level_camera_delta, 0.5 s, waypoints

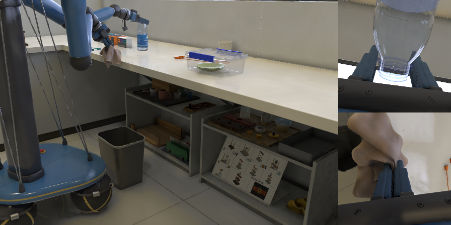R -328 260 1863, 46 80 38, 63 -60 50, 8. L -160 155 2249, 79 34 51, -54 0 84, 55. Base. Camera 1091, 0 33 94, 100 0 0

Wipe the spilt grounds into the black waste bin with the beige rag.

R512468496507500492496 L500500500499500501497 B500500500
